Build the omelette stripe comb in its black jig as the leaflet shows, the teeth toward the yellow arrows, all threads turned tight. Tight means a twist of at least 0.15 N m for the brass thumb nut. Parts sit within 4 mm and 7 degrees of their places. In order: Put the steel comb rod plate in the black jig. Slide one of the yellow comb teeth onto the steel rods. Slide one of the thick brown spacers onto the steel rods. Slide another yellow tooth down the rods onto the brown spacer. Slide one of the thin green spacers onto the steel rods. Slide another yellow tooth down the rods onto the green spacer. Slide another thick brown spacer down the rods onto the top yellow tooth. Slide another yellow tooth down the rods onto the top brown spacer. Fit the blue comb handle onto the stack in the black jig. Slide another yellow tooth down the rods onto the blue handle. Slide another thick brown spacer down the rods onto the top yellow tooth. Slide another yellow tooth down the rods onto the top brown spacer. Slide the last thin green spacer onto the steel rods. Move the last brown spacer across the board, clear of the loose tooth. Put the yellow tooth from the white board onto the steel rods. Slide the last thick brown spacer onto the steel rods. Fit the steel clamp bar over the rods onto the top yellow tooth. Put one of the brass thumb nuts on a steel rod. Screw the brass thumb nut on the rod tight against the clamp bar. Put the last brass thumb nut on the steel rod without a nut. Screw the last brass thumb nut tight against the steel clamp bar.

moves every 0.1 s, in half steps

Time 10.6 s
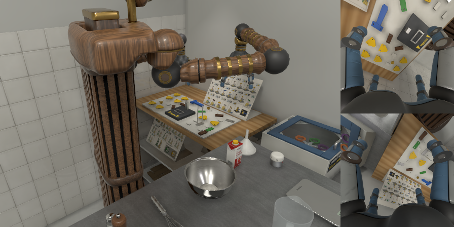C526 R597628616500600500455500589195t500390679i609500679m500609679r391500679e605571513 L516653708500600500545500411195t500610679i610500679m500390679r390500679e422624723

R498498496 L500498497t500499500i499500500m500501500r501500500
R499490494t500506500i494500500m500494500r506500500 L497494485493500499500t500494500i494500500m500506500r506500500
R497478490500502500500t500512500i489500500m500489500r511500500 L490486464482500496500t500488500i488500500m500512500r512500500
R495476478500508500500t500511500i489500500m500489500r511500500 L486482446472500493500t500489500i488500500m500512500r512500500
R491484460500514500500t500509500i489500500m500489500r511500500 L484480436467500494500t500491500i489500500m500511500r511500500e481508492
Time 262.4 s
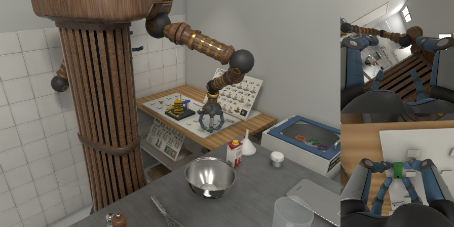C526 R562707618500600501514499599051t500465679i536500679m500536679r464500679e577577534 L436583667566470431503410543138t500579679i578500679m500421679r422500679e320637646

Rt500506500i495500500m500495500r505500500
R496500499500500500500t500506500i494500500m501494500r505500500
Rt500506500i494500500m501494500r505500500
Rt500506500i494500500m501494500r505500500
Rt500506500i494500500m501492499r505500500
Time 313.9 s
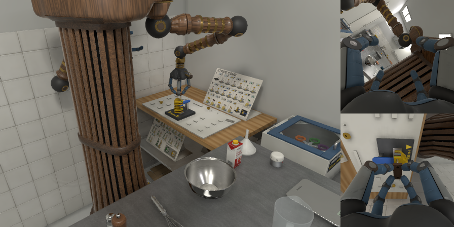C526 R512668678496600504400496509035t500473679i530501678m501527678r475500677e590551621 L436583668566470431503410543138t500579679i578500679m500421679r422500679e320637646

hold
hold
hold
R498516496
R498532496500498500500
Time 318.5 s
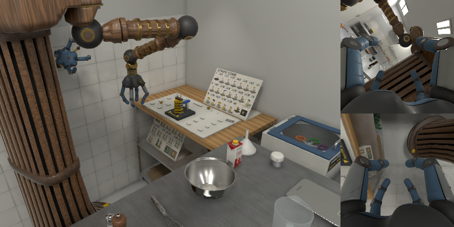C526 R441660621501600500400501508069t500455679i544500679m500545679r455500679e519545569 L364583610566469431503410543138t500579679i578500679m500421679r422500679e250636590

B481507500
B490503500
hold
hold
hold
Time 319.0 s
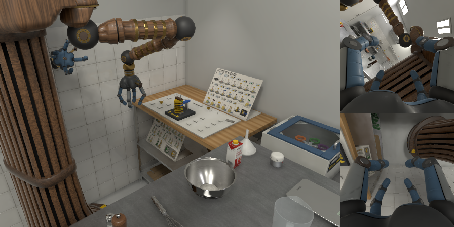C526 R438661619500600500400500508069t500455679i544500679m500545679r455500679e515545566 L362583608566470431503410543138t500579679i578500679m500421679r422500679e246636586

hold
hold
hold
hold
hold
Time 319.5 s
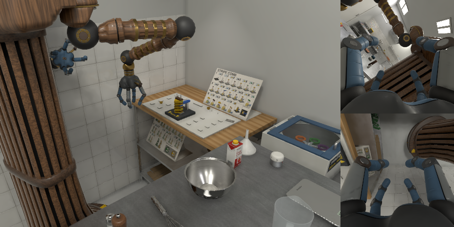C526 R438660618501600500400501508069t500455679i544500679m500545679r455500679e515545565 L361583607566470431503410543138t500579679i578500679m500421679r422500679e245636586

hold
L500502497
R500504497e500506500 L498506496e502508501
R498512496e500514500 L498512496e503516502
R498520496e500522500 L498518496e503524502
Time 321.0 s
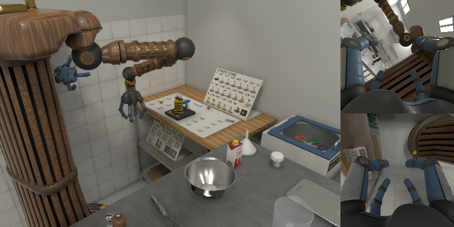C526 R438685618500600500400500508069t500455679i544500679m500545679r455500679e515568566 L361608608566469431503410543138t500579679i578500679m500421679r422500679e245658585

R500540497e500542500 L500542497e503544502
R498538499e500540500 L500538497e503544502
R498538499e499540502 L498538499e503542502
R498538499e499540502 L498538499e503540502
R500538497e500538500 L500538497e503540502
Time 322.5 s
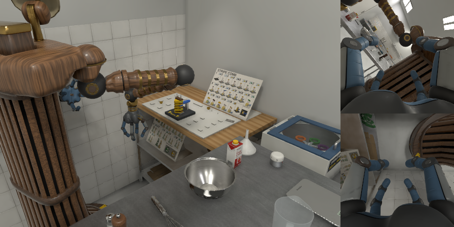C526 R438717618500600500400500508069t500455679i544500679m500545679r455500679e515602566 L361640608566470431503410543138t500579679i578500679m500421679r422500679e245691585

R500540497e500540500 L500540497e502542501
R500538497e499538502 L500538497e503542502
R498538499e499540502 L498540499e503542502
R498538499e500540500 L498538499e503542502
R498540499e500542500 L498540499e500540503
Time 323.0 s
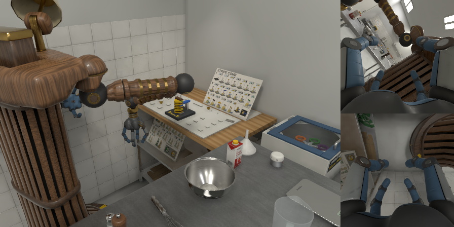C526 R438730618500600500400500508069t500455679i544500679m500545679r455500679e515613566 L361652608566469431503410543138t500579679i578500679m500421679r422500679e245702585

R498536499e500540500 L500538497e500540503
R500536497e500538500 L500538497e503542502
R501538498e500538500 L500538497e503542502
R500538500e500540500 L498538499e503542502
R498540499e499542502 L498540499e502542501
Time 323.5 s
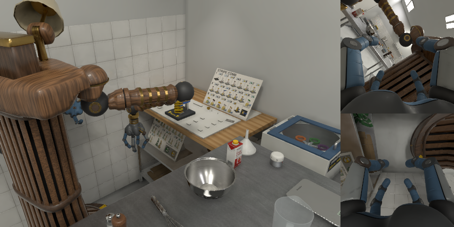C526 R438741618500600500400500508069t500455679i544500679m500545679r455500679e515624565 L361663608566470431503410543138t500579679i578500679m500421679r422500679e245713585

R498540499e499542502 L500540497e502542501
R498538499e500540500 L500538497e500542503
R500538497e500540500 L498538499e502542504
R500540497e500542500 L498540499e502542501
R498540499e500540500 L500540497e502542501
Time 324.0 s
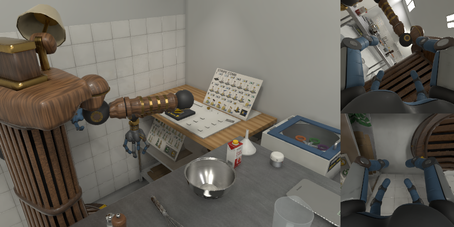C526 R438752618500600500400500508069t500455679i544500679m500545679r455500679e515635565 L361674608566469431503410543138t500579679i578500679m500421679r422500679e245725585

R500536500e500538500 L500538497e503542502
R500532500e500534500 L500532497e505542504
R500526497e500530500 L498526499e503542505
R500520497e500524500 L498520499e502532504
R498514499 L500514497e502518501
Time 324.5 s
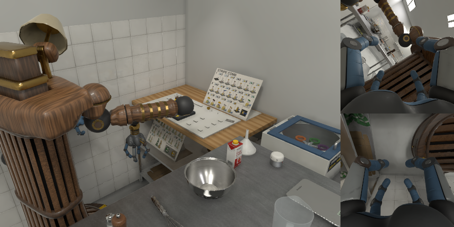C526 R438759618500600500400500508069t500455679i544500679m500545679r455500679e515644565 L362682608566469431503410543138t500579679i578500679m500421679r422500679e245735586

R498508499 L500508497e502508501
hold
hold
hold
R486516499499492502500
R473534499497484500500
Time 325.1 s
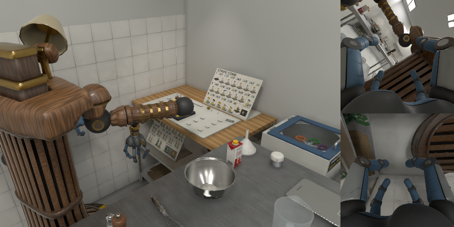C526 R438761618500600500400500507069t500455679i544500679m500545679r455500679e514646566 L362683607566470431503410543138t500579679i578500679m500421679r422500679e245736586

R456552501496476502500
R442564500495468503500
R434572499493464505500
R434576499495462506500e457554565
R433578498497462508500e449554564
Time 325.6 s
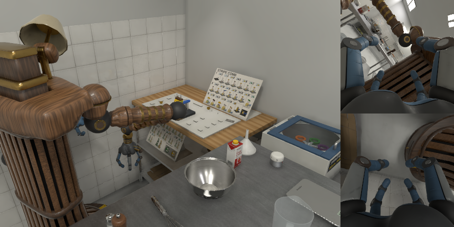C526 R421780618497600493403496476069t500455679i544500679m500545679r455500679e505660583 L362683608566470431503410543138t500579679i578500679m500421679r422500679e246736586

R433576498497464508500
R433576501497464508500
R434576499497462508500
R434576499497462508500
R434576499498464509500
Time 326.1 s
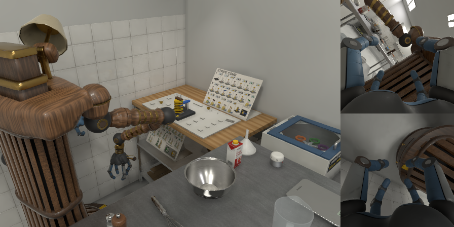C526 R403802618494599487419487443069t500455679i544500679m500545679r455500679e489676598 L361683608565470431503410543138t500579679i578500679m500421679r422500679e245736586

R437578496498466509500
R442576493497466510500e437548535
R453566491497472508500e443542527
R463556492498478506500e455540515
R467550490498480506500
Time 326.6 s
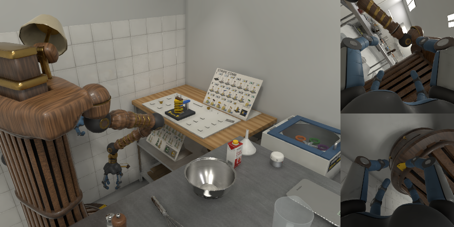C526 R388822616491598480440479423069t500455679i544500679m500545679r455500679e472689607 L361683608565470431503410543138t500579679i578500679m500421679r422500679e245736586

R470550489498480506500
R472550491498482506500
R473550489498482506500e470548487
R473550486498482506500e475560473
R476548486498484506500
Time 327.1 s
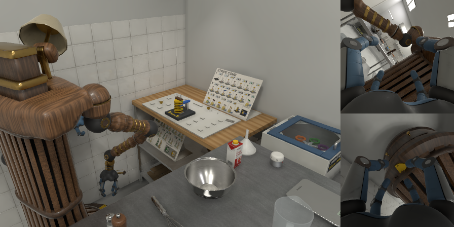C526 R380836613490596475457473414069t500455679i544500679m500545679r455500679e463702605 L361683608566470431503410543138t500579679i578500679m500421679r422500679e245736586

R481540488499488504500
R486528492499490504500
R491516493
R497508498502498501500
hold
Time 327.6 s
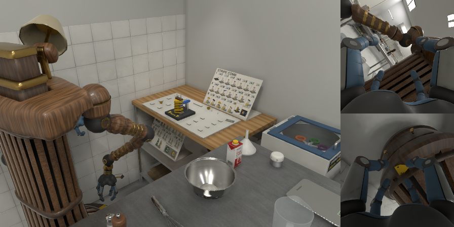C526 R376843611489596473465471411069t500455679i544500679m500545679r455500679e458708604 L361683608565469431503410543138t500579679i578500679m500421679r422500679e246736586

hold
R500498500500500500500
hold
R500500500t500497500i503500500m500503500r497500500
R498504503500498500500t500491500i509500500m500509500r492500500
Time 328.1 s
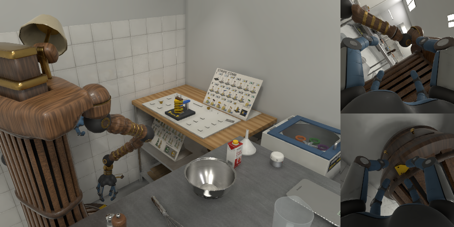C526 R376843611489596473465471411070t500455679i545500679m500545679r455500679e457708604 L361683608566469431503410543138t500579679i578500679m500421679r422500679e246736586

R495508509t500486500i514500500m500514500r486500500
R494510513500498500500t500483500i517500500m500517500r483500500
R494512513500496500500t500483500i518500500m500518500r482500500
R496514512
R497514510502498501500
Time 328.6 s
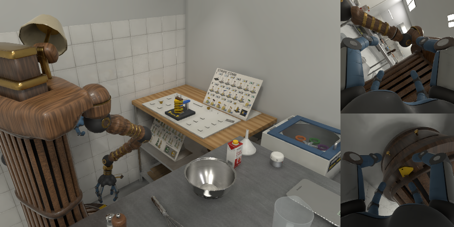C526 R375847615490595472467470410117t500431679i568500679m500568679r432500679e453710605 L361683608566469431503410543138t500579679i578500679m500421679r422500679e246736586

R497514508502498501500
R498514503501498498500
R499512502
R502514501
R500514500
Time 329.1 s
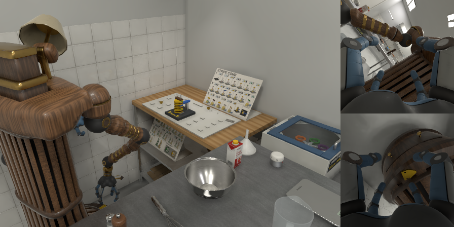C526 R375851616491596472469470410120t500430679i569500679m500570679r431500679e450712604 L361683608566469431503410543138t500579679i578500679m500421679r422500679e246736586

R498514499
R501514498
R501512498e492504501
R501510498
R500508500
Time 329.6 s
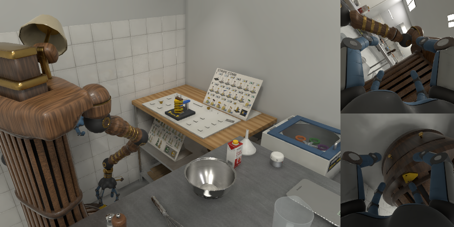C526 R375855616491596472469470410120t500430679i569500679m500570679r431500679e448714604 L361683608566469431503410543138t500579679i578500679m500421679r422500679e246736586

R498504499
R500502500
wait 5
R500498500
hold
hold
hold
R501502498
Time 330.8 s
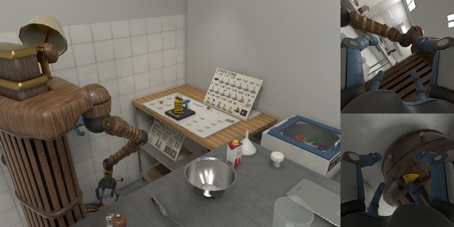C526 R374855616491596472468471410120t500430679i569500679m500570679r431500679e447715603 L361683608566469431503410543138t500579679i578500679m500421679r422500679e246736586

R501506498
R501510498
R500510497
R500510497
R500508497500500503500
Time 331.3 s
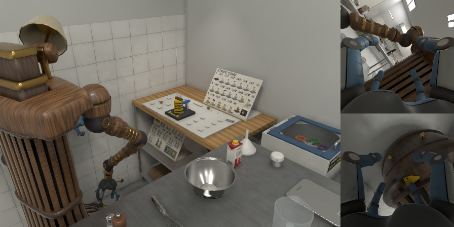C526 R375858616491596472468471410120t500430679i569500679m500570679r431500679e446716602 L361683608566469431503410543138t500579679i578500679m500421679r422500679e246736586

R498506499
R500506500
R501504498
R501502498
R500502497
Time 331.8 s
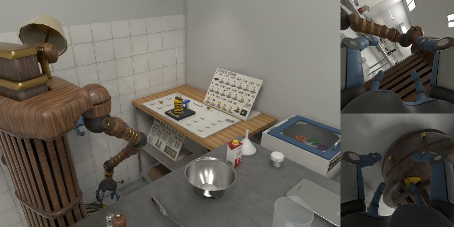C526 R374860616490595472469470410120t500430679i569500679m500570679r431500679e445718601 L361683608566469431503410543138t500579679i578500679m500421679r422500679e246736586

hold
hold
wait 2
R500502500500498500500m500500501
hold
hold
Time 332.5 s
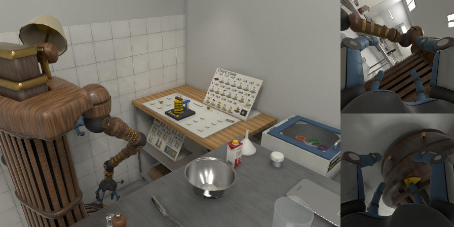C526 R374860616490595471470469410120t500430679i569500679m500570679r431500679e445718601 L361683608566469431503410543138t500579679i578500679m500421679r422500679e246736586

R501504498497500500500
R501508498492500501500
R500512497485500503500
R500514497482500506500
R500514497482500506500m500499500
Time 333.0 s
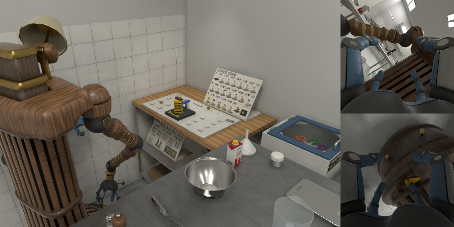C526 R374862615486590458471456415120t500430679i569500679m500570679r431500679e439722599 L361683608565470431503410543138t500579679i578500679m500421679r422500679e246736586

R500512497483500505500
R498508496489502504500
R500504497493500502500
R501504498497500500500
R500504500
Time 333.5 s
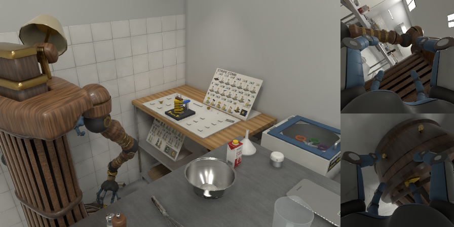C526 R374864614483585451472448419121t500430679i569500679m500571679r431500679e432726597 L361683608565469431503410543138t500579679i578500679m500421679r422500679e246736586

R500502503
R502502504
R502500507
R504500511
R506500512m500496499
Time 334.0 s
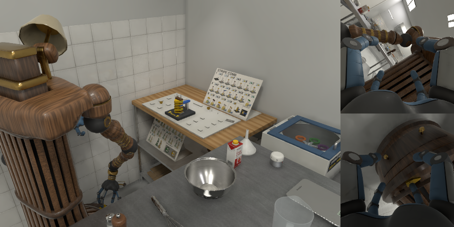C526 R375864616483585451472448419123t500430679i569500679m500572679r431500679e430726598 L361683608566469431503410543138t500579679i578500679m500421679r422500679e246736586

R506500512
R504500514m500495499e488494509
R506500515m500495500
R506498515
R507498513m500495500
